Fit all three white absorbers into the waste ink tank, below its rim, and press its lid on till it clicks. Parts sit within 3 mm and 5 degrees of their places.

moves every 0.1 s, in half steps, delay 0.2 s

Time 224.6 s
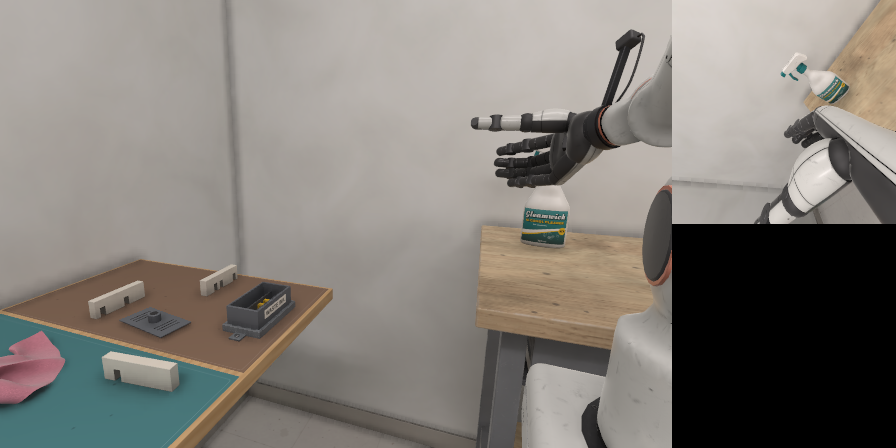C514 R580504441423506564561539569136t521485675i530648677m506649678r482650673l460647646e570429302

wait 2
Ri501500500m501500500r500485502l500497502
Ri503500500m502500500r501441491l502469509
Ri503500500m503500500r502417458l509424494
Rr503431425l510415454
Rr502470436l506447436
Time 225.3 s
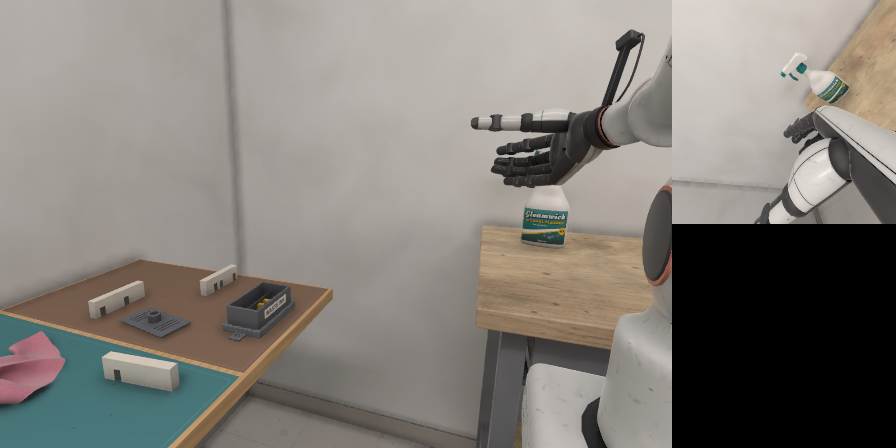C514 R580504441423506564560539569136t521485675i533648677m508649678r483587660l464607655e570429302

Rl501486452
Rr501500492l500501482
Rr501500497l501500495
Rl501500497 B504502500
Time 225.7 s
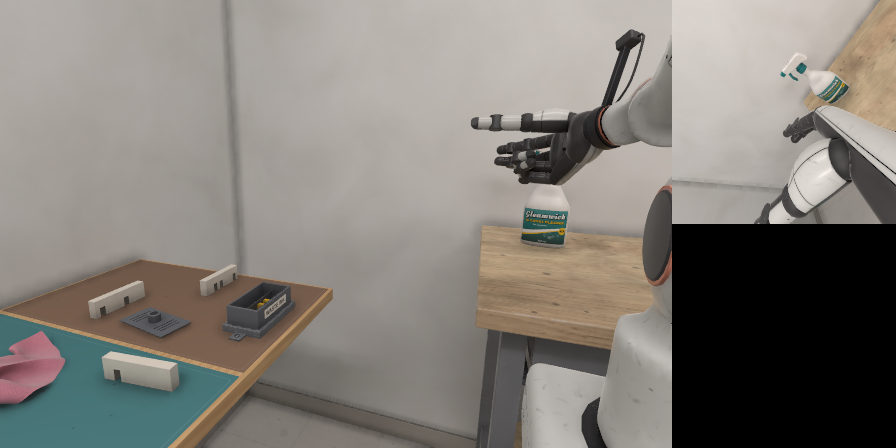C514 R580504441423506564561539569136t521484675i533648677m509649678r485557596l469554591e570429302

B515506500
Ri501500500l501501498 B529512500
R492500501 B541517500
Rl500501499 B548519500
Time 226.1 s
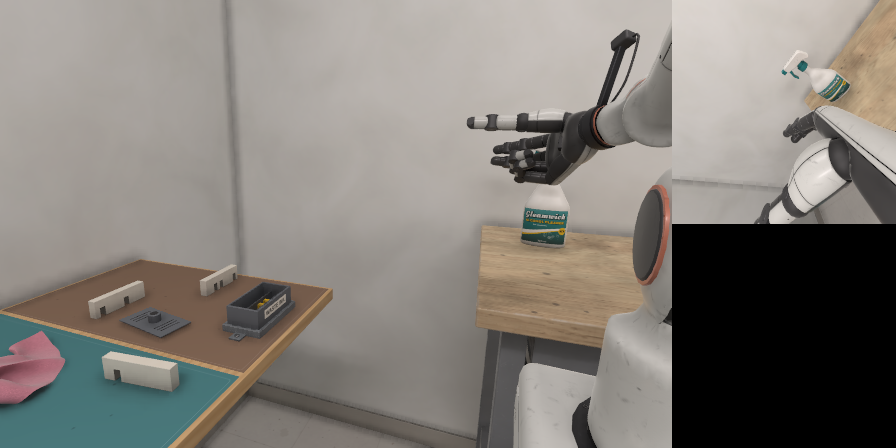C514 R576504441423506563560539570136t521484675i533648677m509649678r486557594l470554587e568429302

Rl500501499 B551520500
Rl500501499 B549520500
B543518500
B532513500
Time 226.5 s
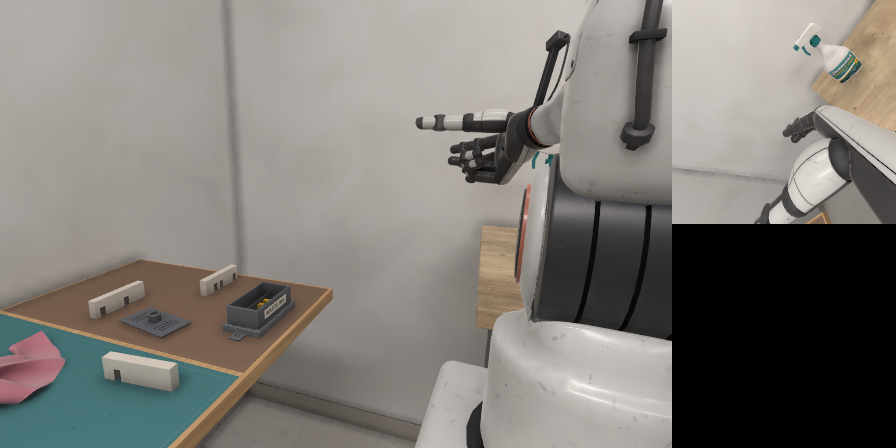C514 R553504443423506563560539569136t521484675i534648677m509649678r486557594l470555585e546429304

B518507500
hold
hold
hold
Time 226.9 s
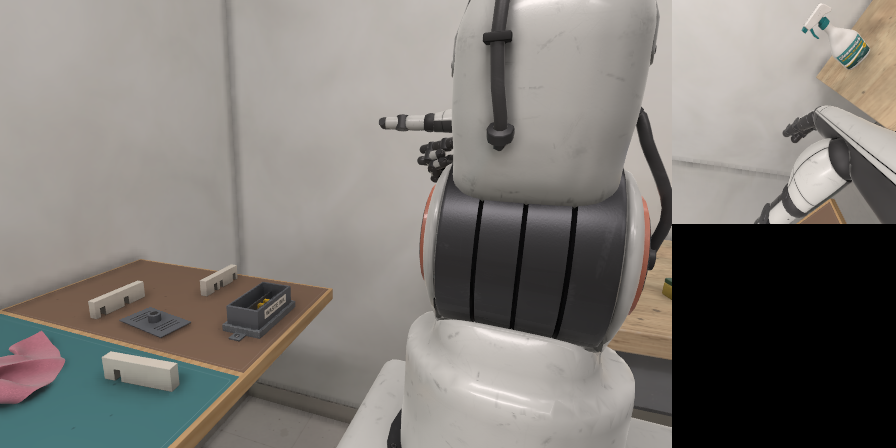C514 R539504443423506564561539569136t521484675i534648677m509649678r486557594l470556585e530429304

hold
hold
R492500499495500493500t500505501i500492501m500495500
R484502500490500485500t500510501i500486501m500489500
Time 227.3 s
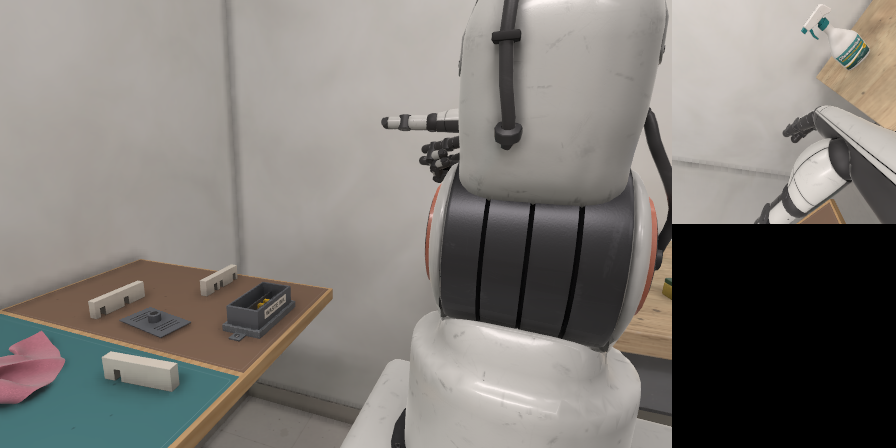C514 R540504443423506564561539569136t521484675i534648677m509649678r486557594l470556585e530429305

R472502502487500479500t500512501i500487500m500488500
R460506503484500474500t500513500i500489500m500488500
R452508504484498468500t500512500i500488500m500488500
R448510505484498468500t500512500i500487500m500488500
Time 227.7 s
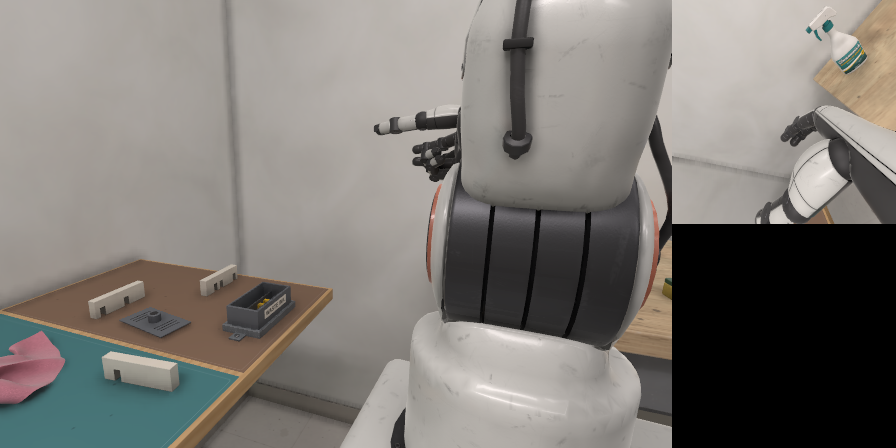C514 R536506443424520562565537567118t522496677i534633678m509637678r486557594l470556585e529430300

R452510502486498472500t500513500i500488500m500488500
R458508502489498475500t500512500i500488500m500488500
R466506502491498481500t500511500i500488500m500488500
R474504503494498487500t500510500i500488500m500488500
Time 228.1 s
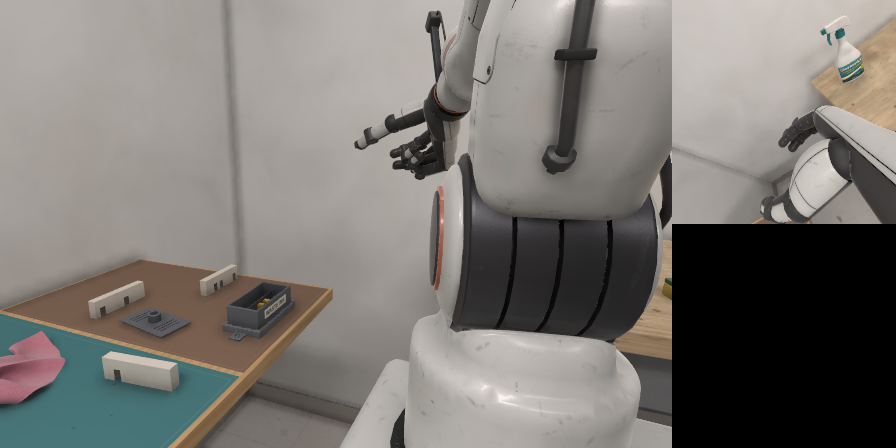C514 R525510444431544558571529564086t522512677i534617678m509622678r486557594l470556585e530431292

R480504503494498489500t500510500i500488500m500488500
R482504502495500491500t500509500i500488500m500488500
R482504500495500493500t500509500i500495500m500488500
R484504500497498492500t500510500i500496500m500495500
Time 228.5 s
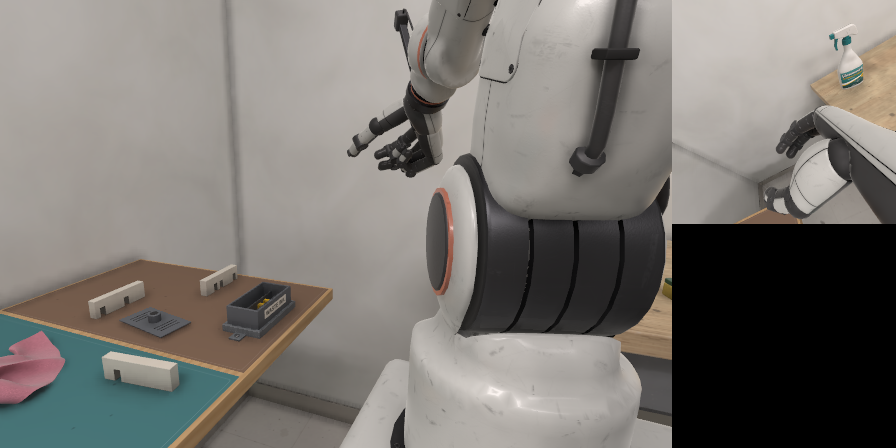C514 R520511444436554555574524563054t522527677i534599678m509604678r486557594l470556585e533432291

R486502500497498492500t500504500i500499500
R484502502497500492500t500505499i499494499m500496499r500500499l500500499
R482504502497500492500t500501500i500499500m500497500r499500500
R480504501497498490500t500503500i500498500m500499500
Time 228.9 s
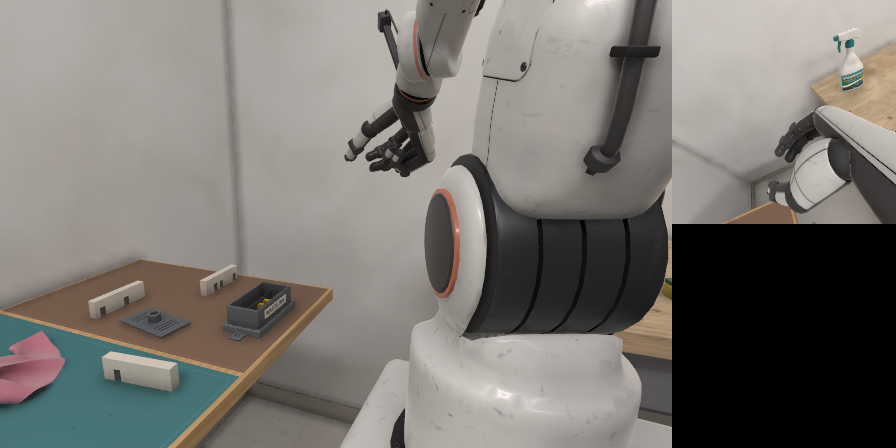C514 R517512445439559553575521563040t522535676i534595678m509598678r486557594l470556585e535431292

R476506501494498489500t501512498i500495499m500496499r500501497l501500498
R472506502494498487500t499500500i500501500m501500500r500501500l501500500
R464510503494496483500t499498500r500500501
R454512504493494477500t499495501m500502501
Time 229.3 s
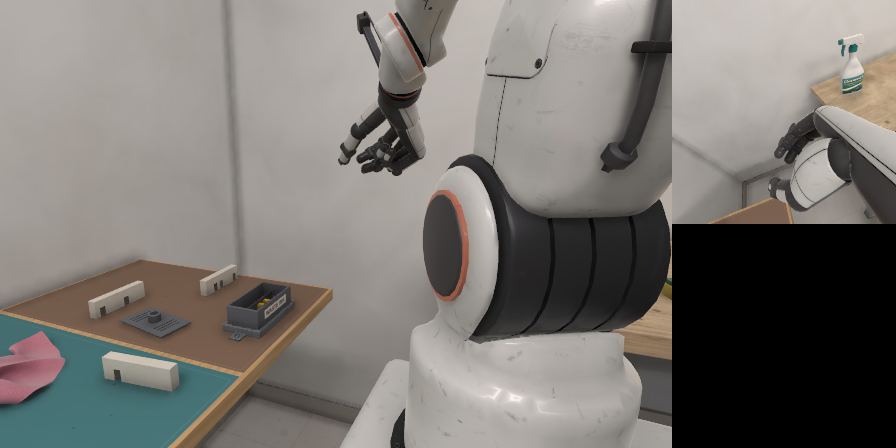C514 R512514445444566550575517564028t522543675i533591677m509593677r486557592l470556583e537431294

R440516506494492471500l500500501
R430518507494490469500
R422520506494488467500
R418524505496484468500
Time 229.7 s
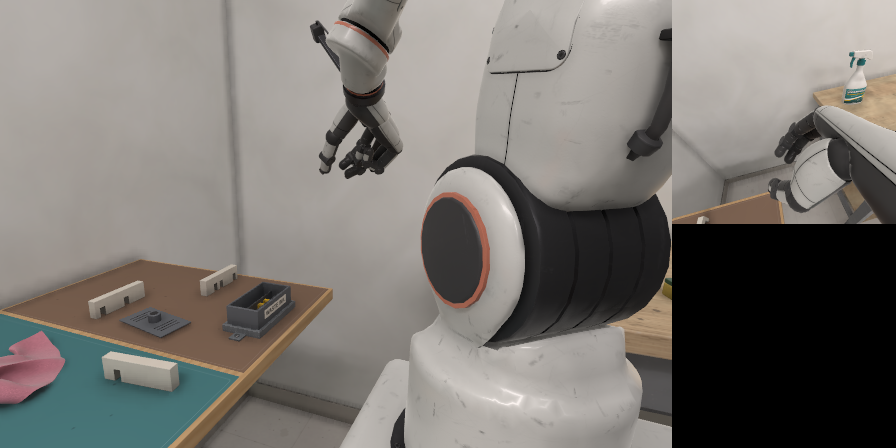C514 R502518445455578544575506566036t521538676i534595678m509595678r486557594l470556585e538430299

R414526503498480470500
R412528504498478472500
R412530504499476474500
R412532504499472476500
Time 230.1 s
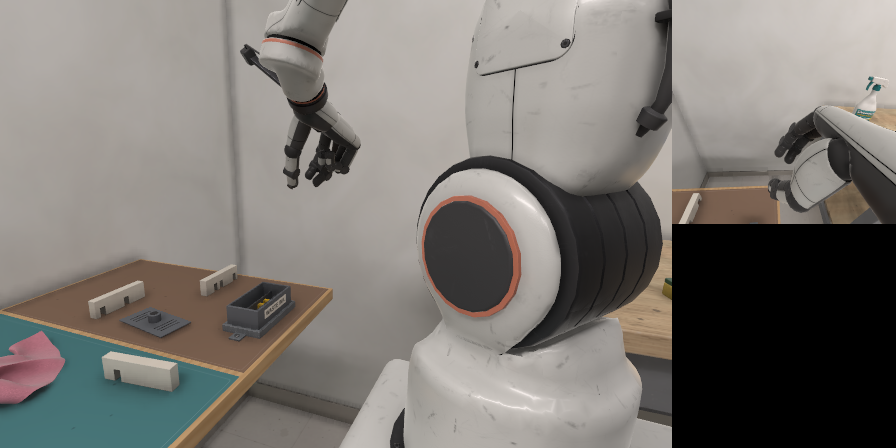C514 R485524446471588537565490575036t521538676i534595678m509595678r486557594l470556585e534429313

R415528501499470480500
R417526501498468482500
R419526501498466484500
R421528500498464486500
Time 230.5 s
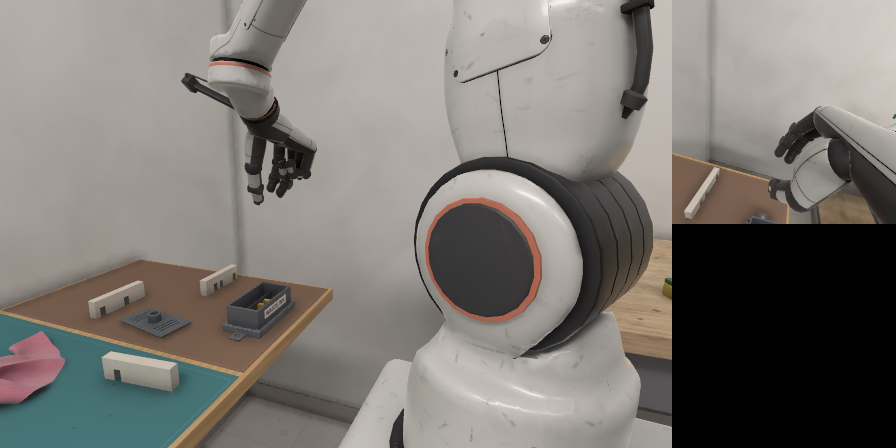C514 R466531446482593531545480587036t521538676i534595678m509595678r486557594l470556585e525430324

R427526499496464488500
R432522501497466490500
R432522501497464492500
R434522501497464492500
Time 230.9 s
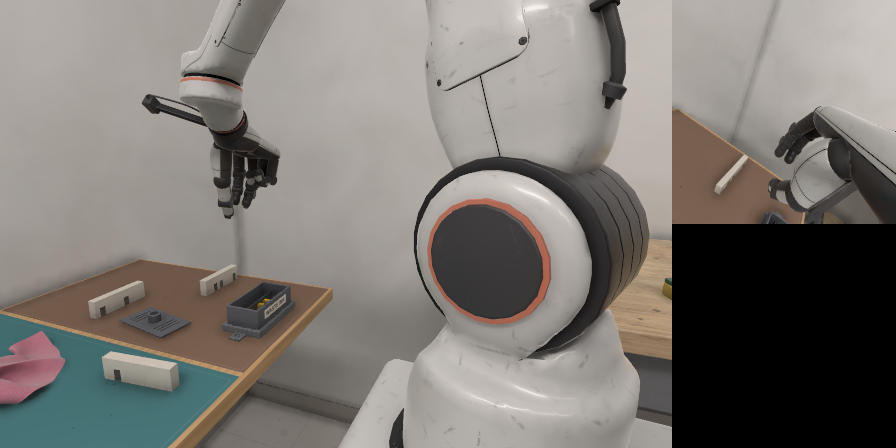C514 R447538447486596523516479597036t521538676i534595678m509595678r486557594l470556585e516433332

R437520500497464492500
R437520500497462492500
R441518500497464494500
R444516501497464494500
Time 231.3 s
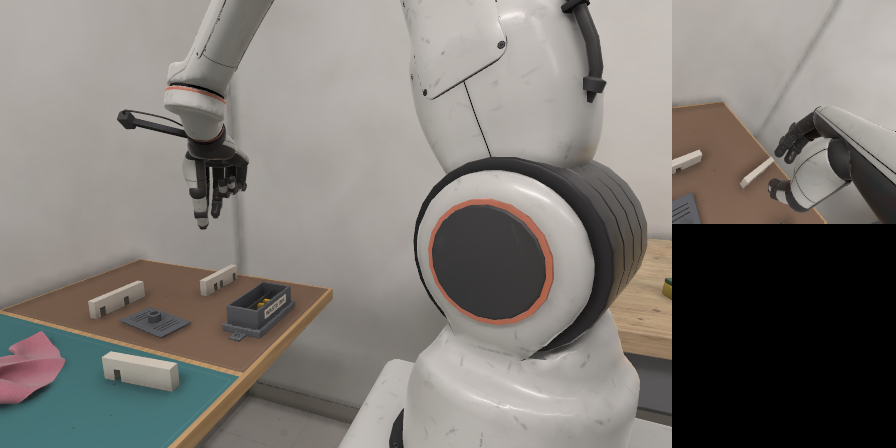C514 R434543446489598517490482598036t521538676i534595678m509595678r486557594l470556585e512435337

R446516501499464494500
R449516499499464496500
R453514498500466500500
R458510500500468502500
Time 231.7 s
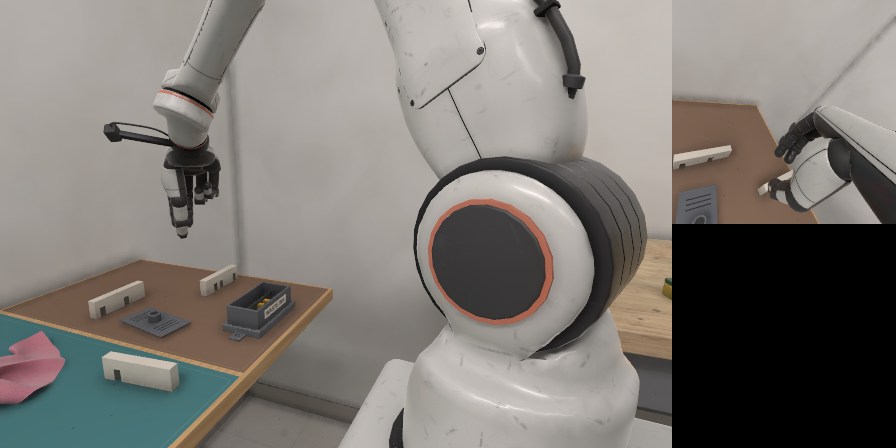C514 R421548446492599513463485592036t521538676i534595678m509595678r486557594l470556585e506439342

R466508500502472502500
R474508501502478502500
R480504501503482504500
R484504500503484504500
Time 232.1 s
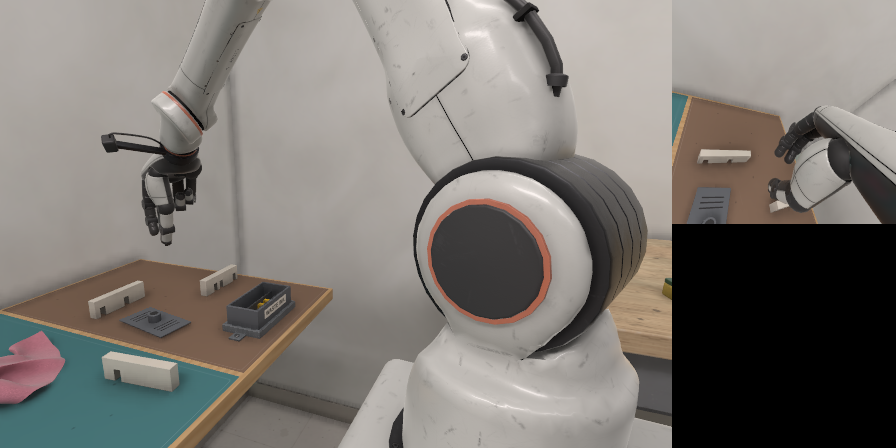C514 R411551446491599511443486581036t521538676i534595678m509595678r486557594l470556585e502443347

R486502502502484502500
R486502500502484502500
R484502500502482502500
R484502500502482502500
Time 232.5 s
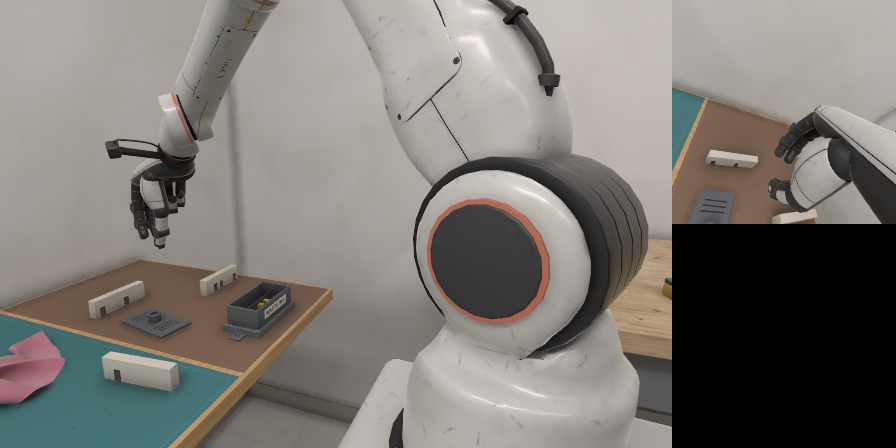C514 R407553446490599511433485572036t521538676i534595678m509595678r486557594l470556585e501445350

R484502498504480499500
R486504498504478499500
R486502500504476499500
R486502500502472500500
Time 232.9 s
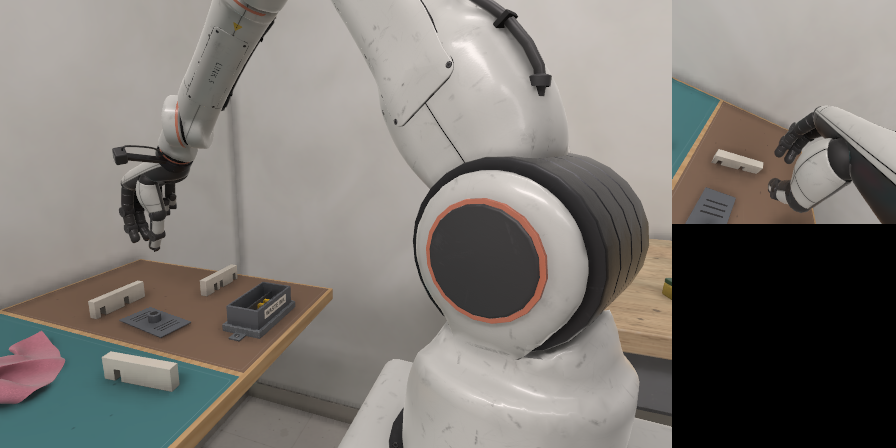C514 R403555446489599512422484561036t521538676i534595678m509595678r486557594l470556585e499447353

R488500500502474500500
R494498501504478499500
R498498498502484500500
R498498498500490500500
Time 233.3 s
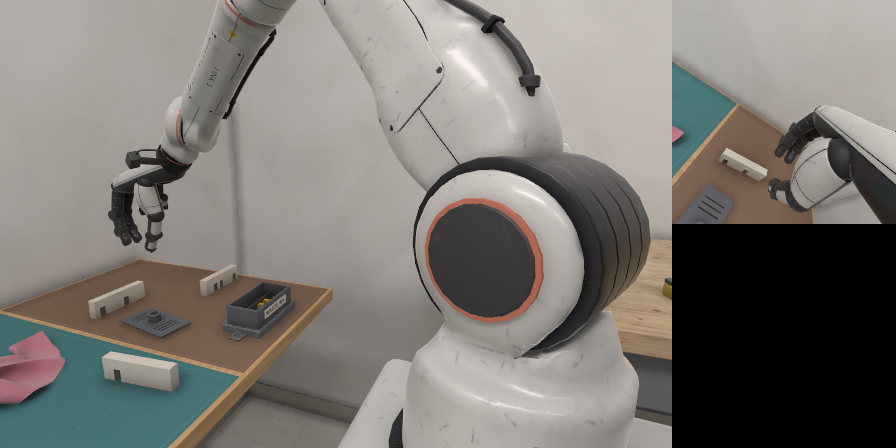C514 R400556446488599512412484544036t521538676i534595678m509595678r486557594l470556585e498450356

R498498500500494500500
R502500500500496500500
hold
R502498498
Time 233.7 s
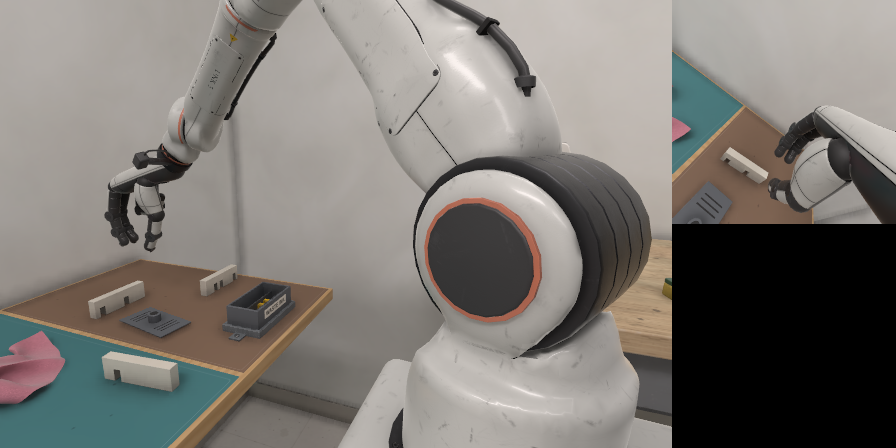C514 R399556446488599512409484537036t521538676i534595678m509595678r486557594l470556585e498451358

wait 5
R504496497
hold
hold
hold
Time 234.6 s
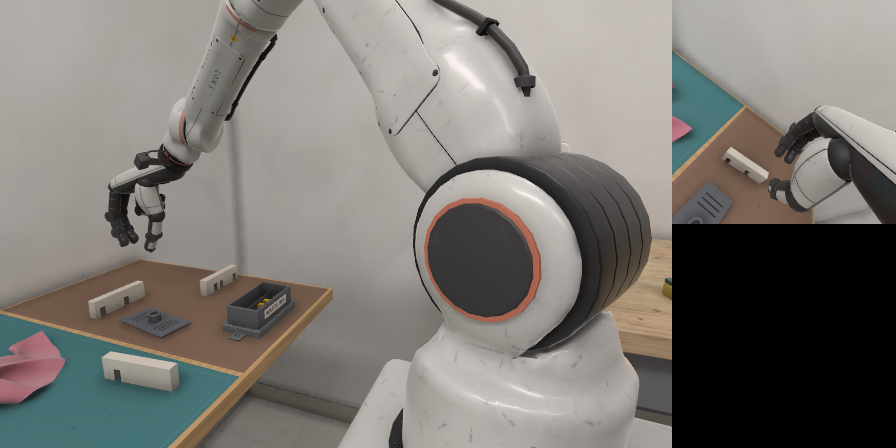C514 R399556446488599511408484537036t521538676i534595678m509595678r486557594l470556585e498451358

R490510501497500496500
R474526505493500493500
R459546511490500487500
R453558512488500485500
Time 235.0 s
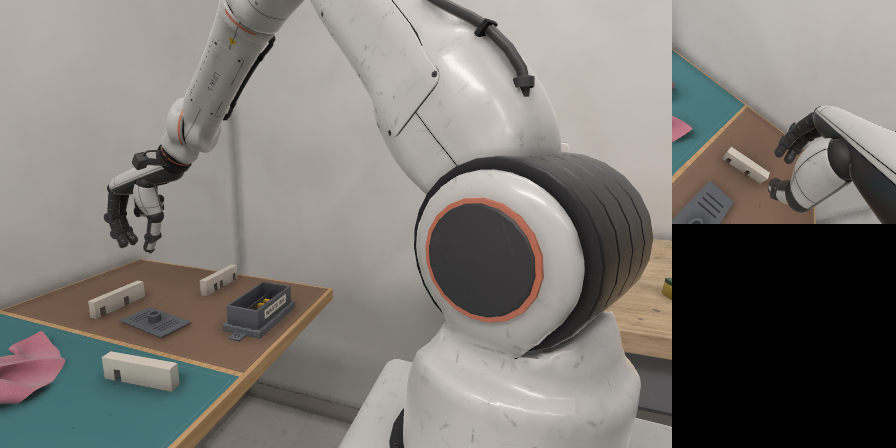C514 R398558446489599510408487537036t521538676i534595678m509595678r486557594l470556585e497452359

R459564509491500489500
R473562508493502493500
R486556502
R496548499
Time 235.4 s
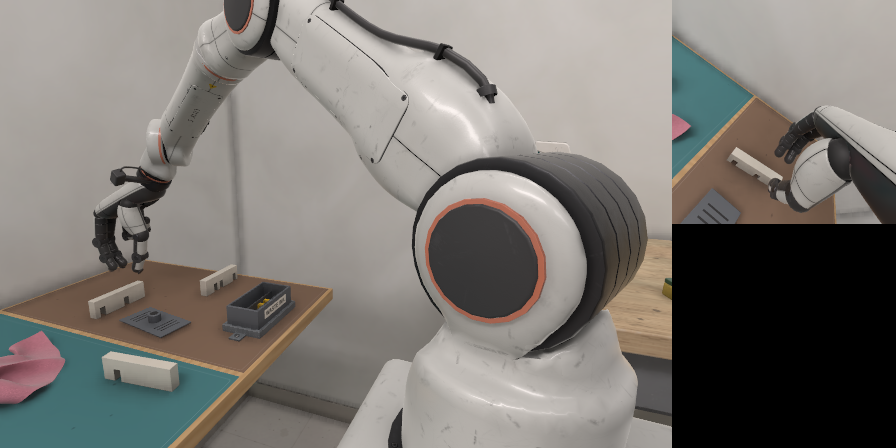C514 R389573448500600500408501538036t521538676i534595678m509595678r486557594l470556585e485470368

R500536498
R502524500
R502514498
R502506498
